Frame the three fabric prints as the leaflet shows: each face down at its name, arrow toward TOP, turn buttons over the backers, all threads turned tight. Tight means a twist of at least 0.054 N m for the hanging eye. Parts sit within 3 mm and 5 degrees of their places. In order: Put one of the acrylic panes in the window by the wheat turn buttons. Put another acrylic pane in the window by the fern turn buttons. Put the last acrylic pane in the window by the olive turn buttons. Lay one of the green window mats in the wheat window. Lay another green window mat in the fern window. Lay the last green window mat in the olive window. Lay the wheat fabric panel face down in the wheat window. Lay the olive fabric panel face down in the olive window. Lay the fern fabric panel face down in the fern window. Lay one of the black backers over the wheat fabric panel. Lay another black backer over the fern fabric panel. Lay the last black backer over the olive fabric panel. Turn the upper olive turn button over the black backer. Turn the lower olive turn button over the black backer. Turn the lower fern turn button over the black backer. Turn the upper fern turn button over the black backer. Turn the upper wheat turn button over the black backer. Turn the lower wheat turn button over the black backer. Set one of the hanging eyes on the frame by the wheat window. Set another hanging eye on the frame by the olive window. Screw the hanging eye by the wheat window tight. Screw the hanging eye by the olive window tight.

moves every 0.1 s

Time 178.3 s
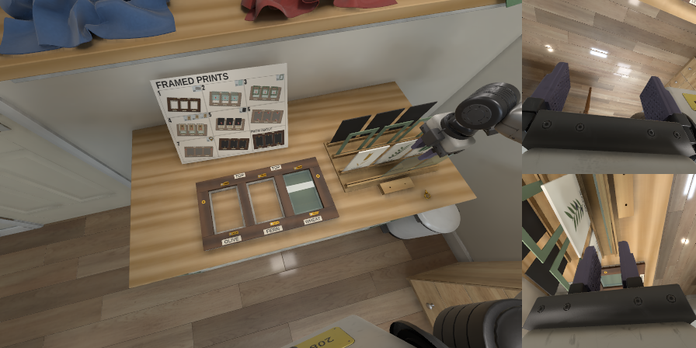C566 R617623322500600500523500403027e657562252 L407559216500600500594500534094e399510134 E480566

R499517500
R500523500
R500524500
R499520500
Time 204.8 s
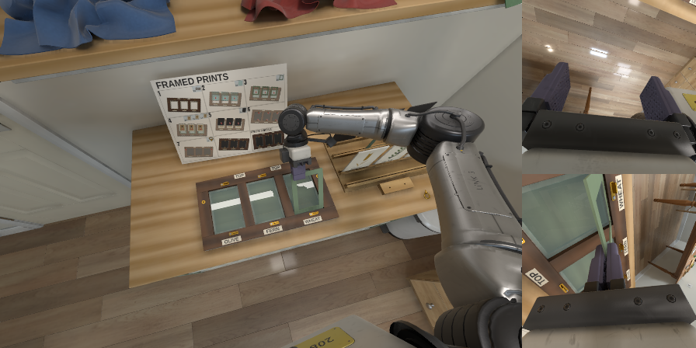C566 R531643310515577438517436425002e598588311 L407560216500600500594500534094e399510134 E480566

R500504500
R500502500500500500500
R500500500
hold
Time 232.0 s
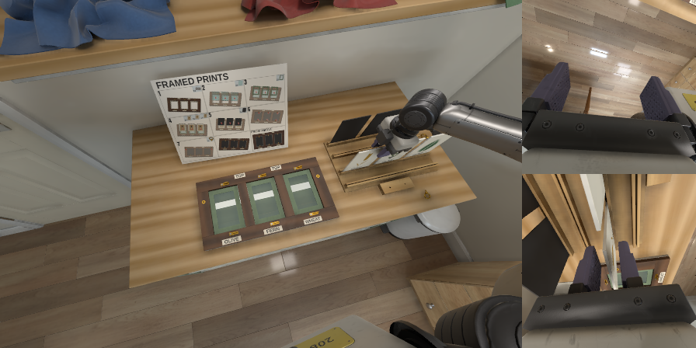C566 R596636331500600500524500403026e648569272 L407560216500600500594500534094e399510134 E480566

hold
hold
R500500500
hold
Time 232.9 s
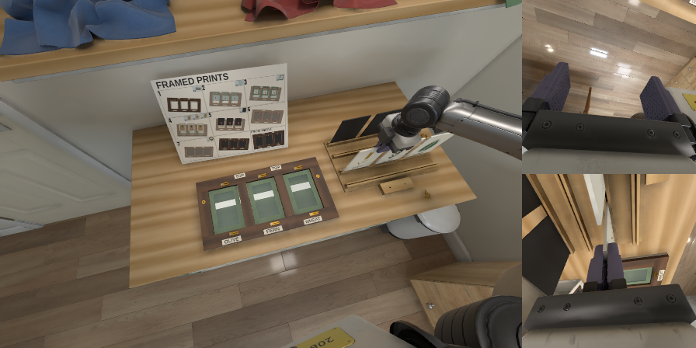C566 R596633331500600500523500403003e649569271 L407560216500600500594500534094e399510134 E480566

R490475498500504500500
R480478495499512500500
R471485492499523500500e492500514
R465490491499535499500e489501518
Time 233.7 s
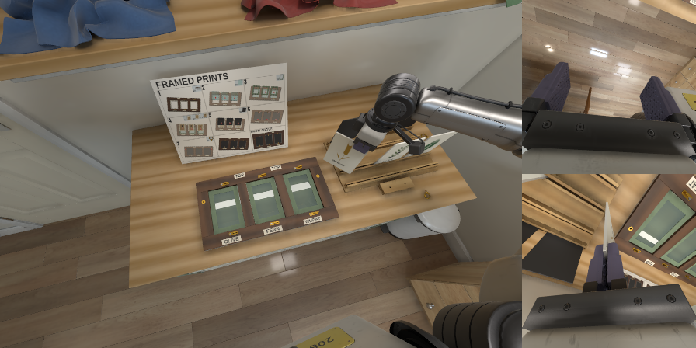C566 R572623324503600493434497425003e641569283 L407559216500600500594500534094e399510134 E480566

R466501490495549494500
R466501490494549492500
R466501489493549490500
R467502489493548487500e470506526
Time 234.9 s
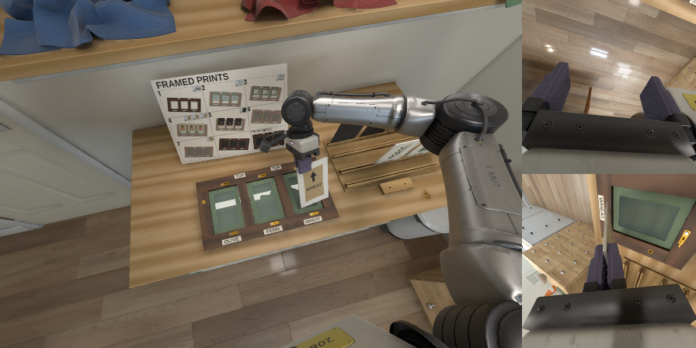C566 R532633311519580443472560575003e601580312 L407560216500600500594500534094e399510134 E480566

R489517495496517487500
R495514498498508494500
R498510500
R500505500
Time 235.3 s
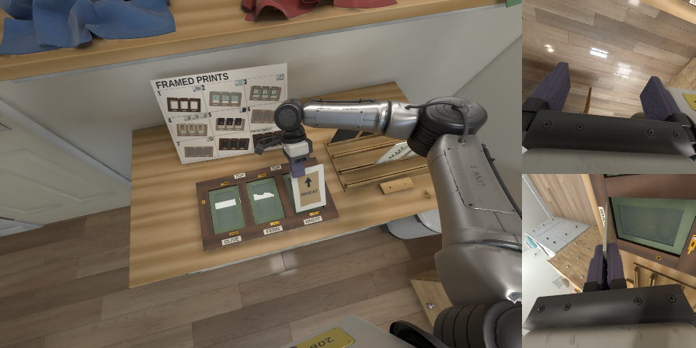C566 R530638310520576439485564575003e596583313 L407559216500600500594500534094e399510134 E480566

R501501500500500500500
hold
hold
R500506500
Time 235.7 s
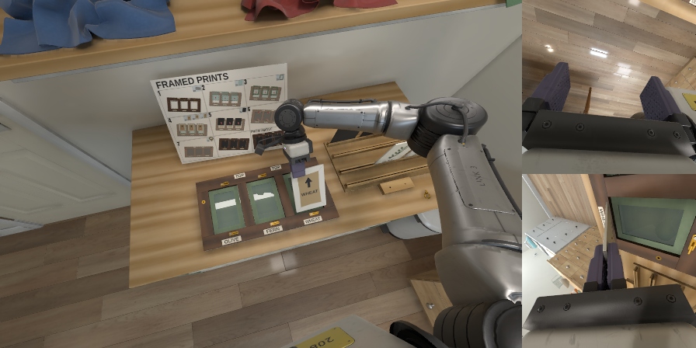C566 R530638310520576439486564575003e596583313 L407559216500600500594500534094e399510134 E480566

R500512499
R498510499
R497503499
R500500500499501503500
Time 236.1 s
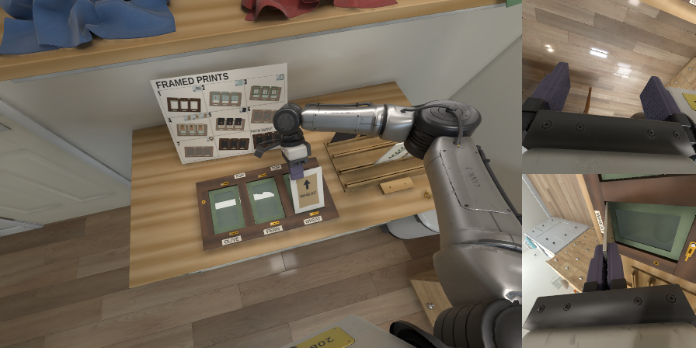C566 R530641310519576439485564575003e595585313 L407559216500600500594500534094e399510134 E480566

R505501501499501506500
R506502501499500505500
R503503500499500502523
R500502500500500500500
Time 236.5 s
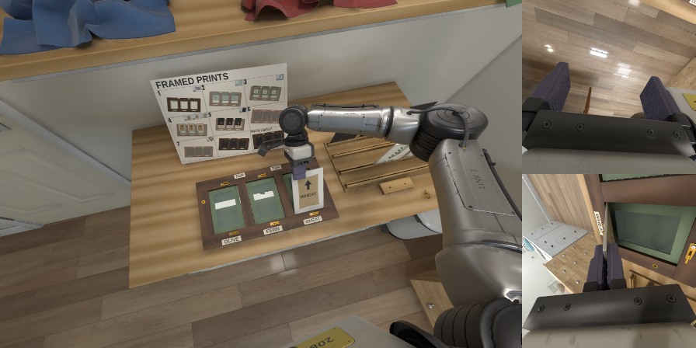C566 R531642310514576437482564574004e598586311 L407559216500600500594500534094e399510134 E480566

hold
hold
hold
hold
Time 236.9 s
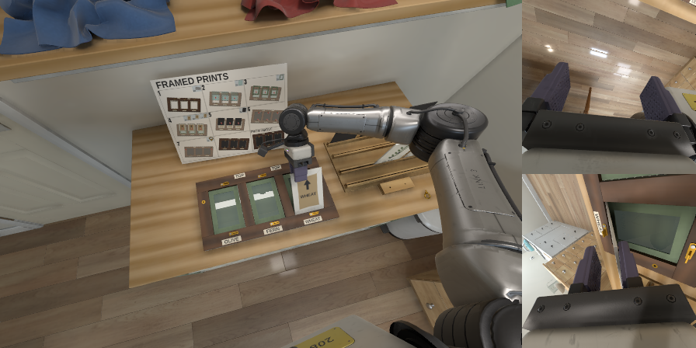C566 R531642310515577438482564575026e598586311 L407559216500600500594500534094e399510134 E480566

R500502501
R498513508
R497526514
R496531515
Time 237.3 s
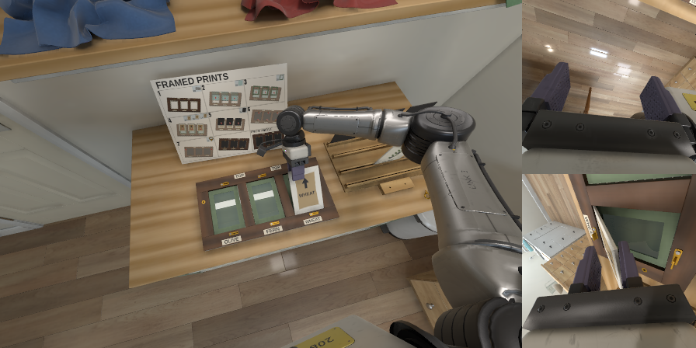C566 R530650314515577437482564574026e596588311 L407559216500600500594500534094e399510134 E480566

R497531513
R498528510
R498524508
R498516509
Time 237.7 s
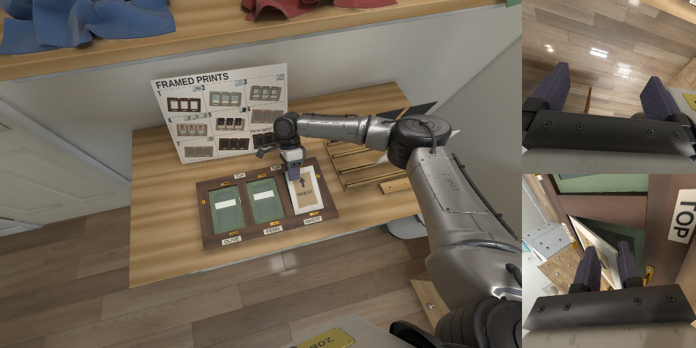C566 R529661318515576437482564574026e590594311 L407559216500600500594500534094e399510134 E480566

R497508510
R497501511
R498497510
R498493509
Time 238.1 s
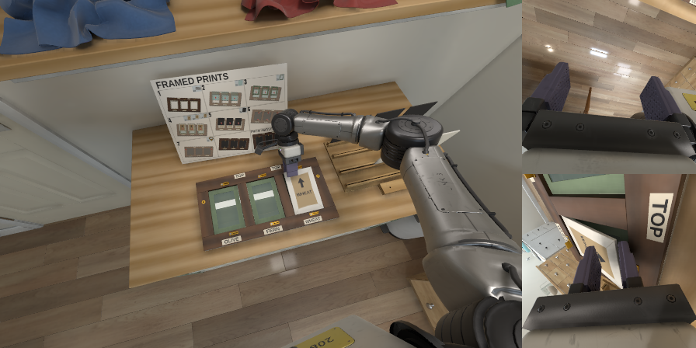C566 R528661323515577437482564575026e586595312 L407559216500600500594500534094e399510134 E480566

R498489507
R499481502e502487504
R501476497
R502477494
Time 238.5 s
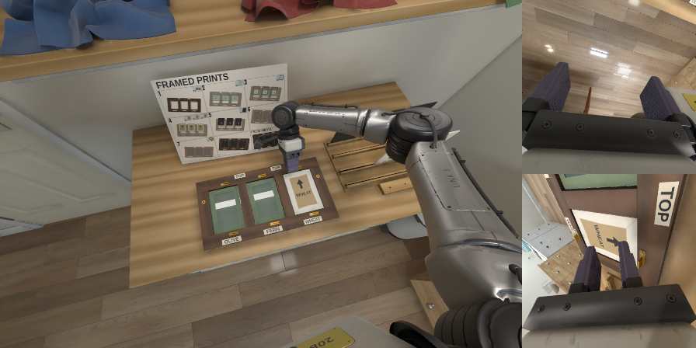C566 R528653323515577438482564575026e587591313 L407560216500600500594500534094e399510134 E480566

R502482492
R501489495
hold
hold
hold
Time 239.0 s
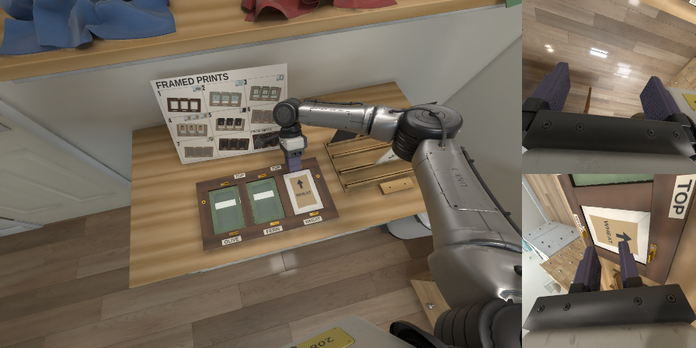C566 R529649322515577438482564575026e590588313 L407560216500600500594500534094e399510134 E480566

R506496501501500500500
R514490503503500501500
R527482505507500502500
R537475507510500502500
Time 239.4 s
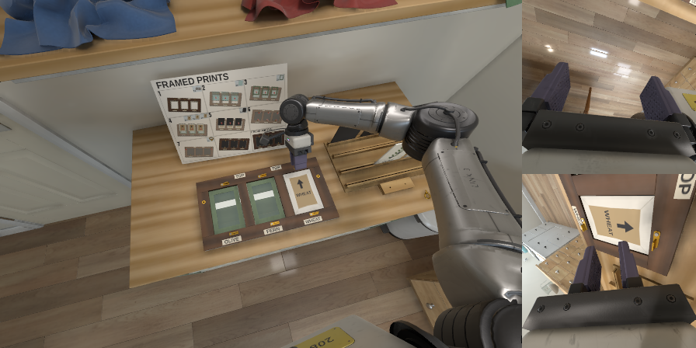C566 R535645323514580442481560578026e597585312 L407559216500600500594500534094e399510134 E480566

R544470508512500503500
R547468509512500503500
R549472509512500503500
R549477509512500503500
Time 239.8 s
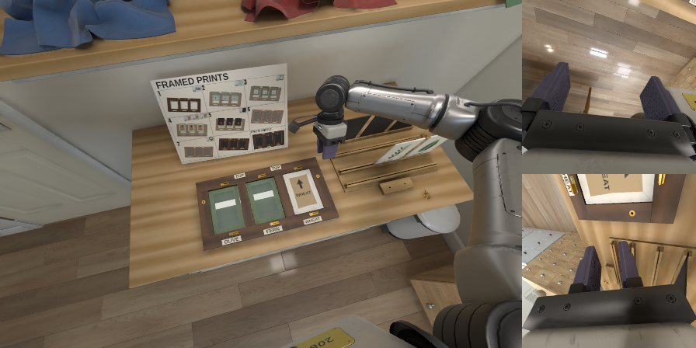C566 R555632326510590458479544588026e618576303 L407560216500600500594500534094e399510134 E480566

R552486509512500503500e542484470
R555493510512500502500e540487467
R557499511513500502500e538490464
R558501511513500503500
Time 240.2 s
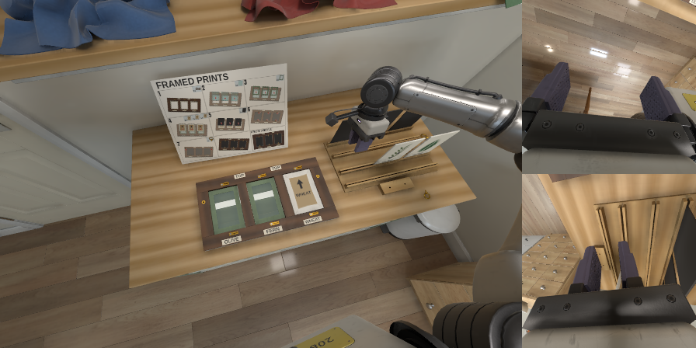C566 R578628331506597475478525594026e636570289 L407560216500600500594500534094e399510134 E480566

R558501510512500503500
R557501510512500503500
R557501511512500502500
R558501510510500502500
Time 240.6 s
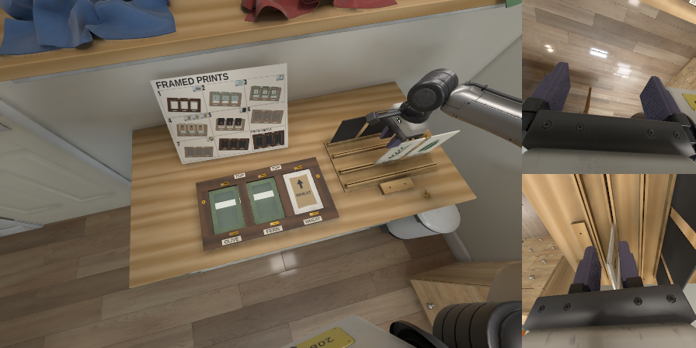C566 R603629335502600493477507597026e648567272 L407559216500600500594500534094e399510134 E480566

R555500509507500501500
R551500508504500501500
R537500506
R523501503
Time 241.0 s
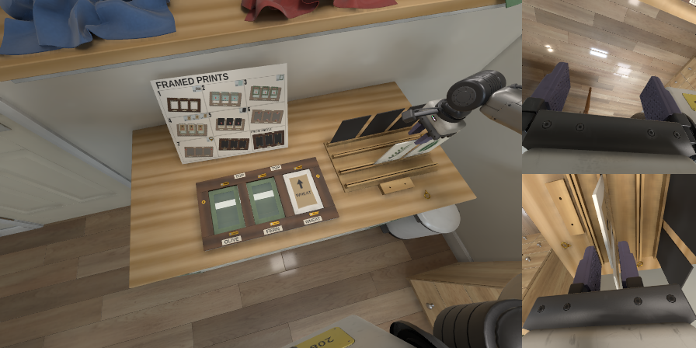C566 R624629338499600500477500597026e653565264 L407560216500600500594500534094e399510134 E480566

R510501502
hold
R500500500
hold
R500501500
R500507500
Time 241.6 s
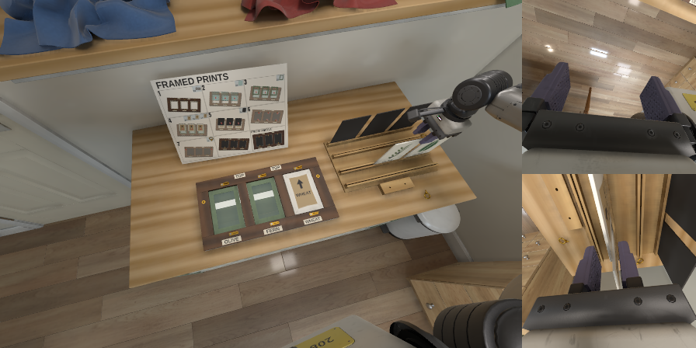C566 R627629339500600500477500597026e653565263 L407560216500600500594500534094e399510134 E480566

R499514499
R499517499
R499516499500500500474
R500510500
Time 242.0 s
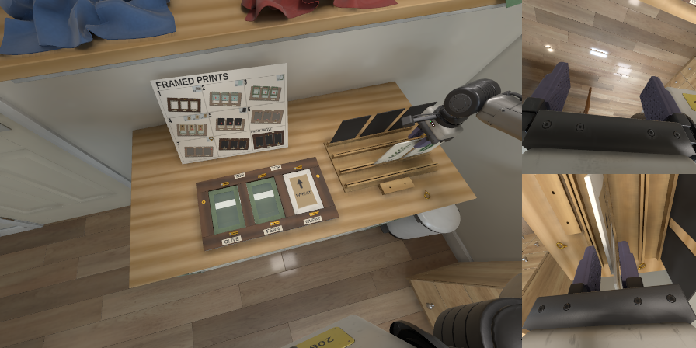C566 R627635338500600500477500597026e652566264 L407560216500600500594500534094e399510134 E480566

R500503500
hold
hold
hold
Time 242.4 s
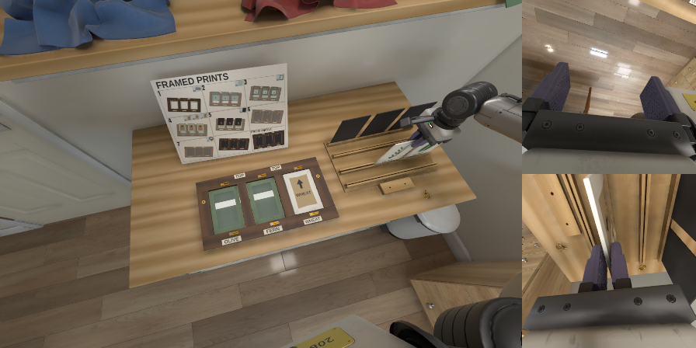C566 R627636338500600500477500597006e652566264 L407560216500600500594500534094e399510134 E480566

hold
hold
R500499500
R500495500
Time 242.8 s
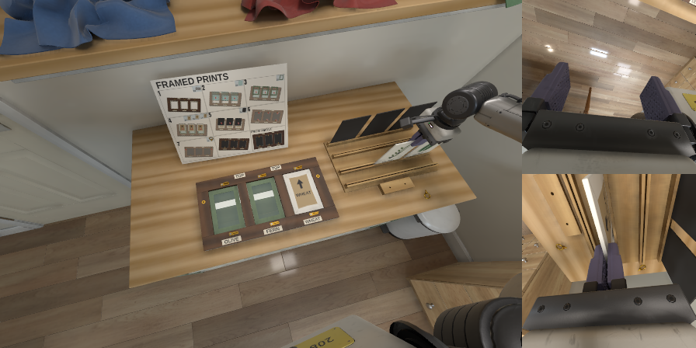C566 R627636338500600500477500597003e652566264 L407559216500600500594500534094e399510134 E480566

R499488500
R495480499
R488476497500499500500
R473480493500497500500
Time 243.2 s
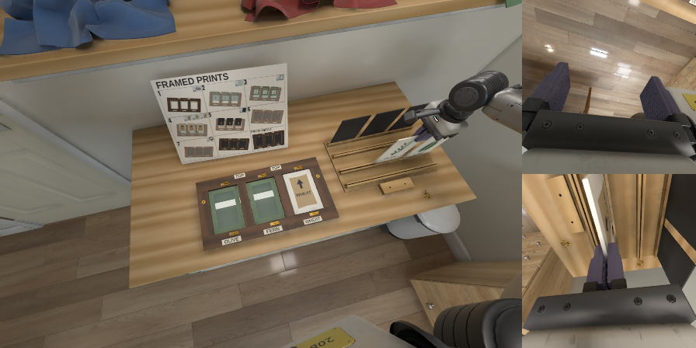C566 R623627337500600500476500597003e653565263 L407560216500600500594500534094e399510134 E480566

R457486489500493500500
R444492486499483500500
R439495485498474500500
R438497485498468500500
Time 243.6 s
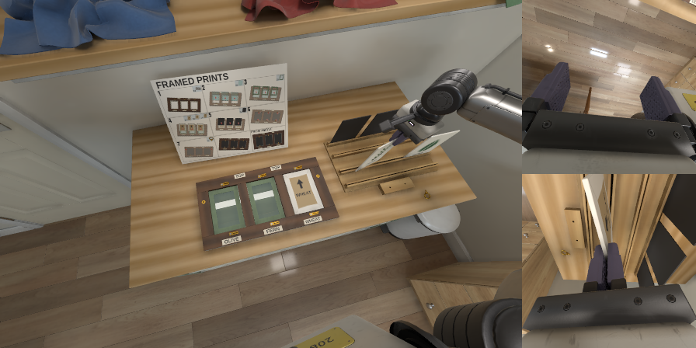C566 R599624331501600499449501586003e651566268 L407560216500600500594500534094e399510134 E480566

R437497484498465500500e484503529
R437498484497463501500e479503534
R438498484496463501500e475505536
R438500484495463501500e470506539
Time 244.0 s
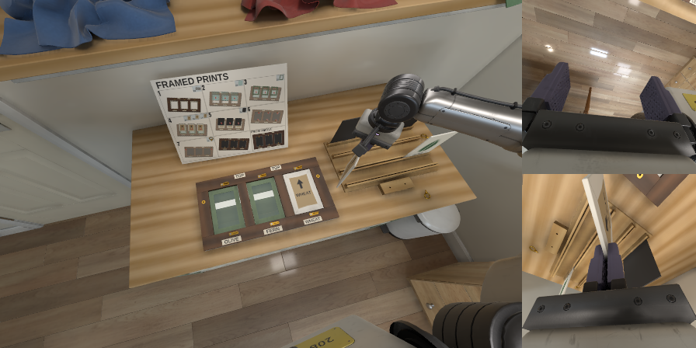C566 R572623324502600495411504546003e642568282 L407559216500600500594500534094e399510134 E480566

R438500483494464502500
R437501483493464502500
R438501483492464502500
R438501483491464503500
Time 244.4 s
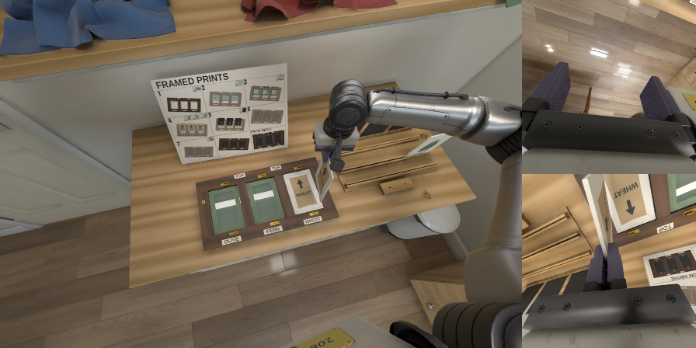C566 R545623317505599486400504493003e624571300 L407559216500600500594500534094e399510134 E480566

R438500483491464505500e446506534
R437501483490464506500e441505531
R438501483489464506500
R439503483488465507500
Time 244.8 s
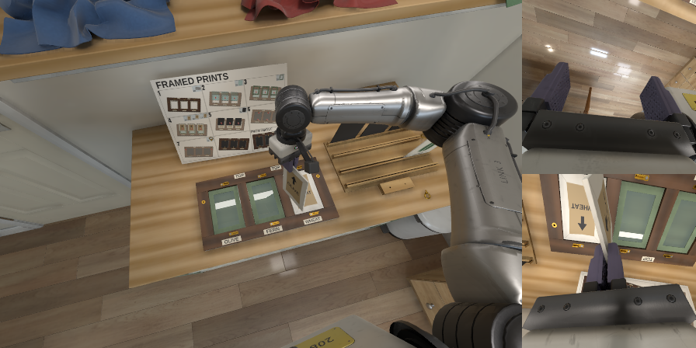C566 R518624310508596473419491442003e599574313 L407559216500600500594500534094e399510134 E480566

R439505483487466508500
R439508482485466509500
R439510482484466510500
R439511482483467512500
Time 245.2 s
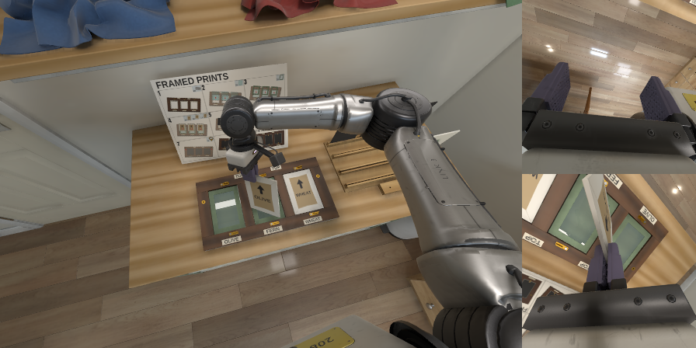C566 R491627302513589457459465416003e571582318 L407559216500600500594500534094e399510134 E480566

R440511482483468514500e434517493
R442512483482470514500
R447512485483473513500
R461515488487480511500
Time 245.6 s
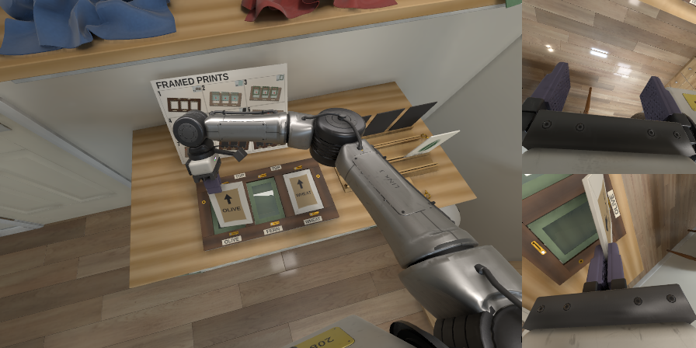C566 R467633295518579441505439421003e543590312 L407560216500600500594500534094e399510134 E480566

R476517493492487507500
R490515498496494503500
R497510500
R500505501
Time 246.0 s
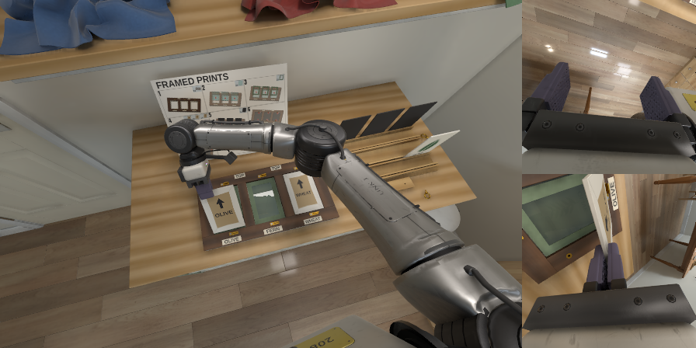C566 R463638294520576438514435425003e534594308 L407560216500600500594500534094e399510134 E480566

hold
hold
hold
R501506501
R500512502
